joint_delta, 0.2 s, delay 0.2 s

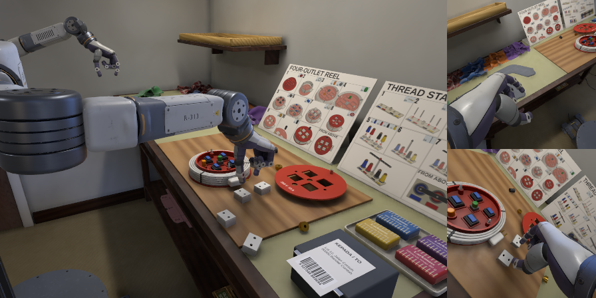R joints 107 78 -112 95 91 -46 3, 566 -444 876, 1 0 -100, 97 24 1, 23, tips 15 20 124, 15 73 125, 6 44 74, -10 40 66, -21 39 60. L joints 69 96 -49 116 114 -68 16, 422 360 1030, -10 -36 -93, -97 23 2, 27, tips 15 -14 124, 21 -77 125, 6 -34 76, -9 -32 67, -20 -34 61. Torso joints 586. Base. Camera 162 -966 1225, 49 78 -39, 85 -53 0

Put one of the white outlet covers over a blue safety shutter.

R494518494518409501634499t500500500i500500500m500500500r500500500l500500500 L500500500500500500499499t500500500i500500500m500500500r500500501l501500501 B500500500
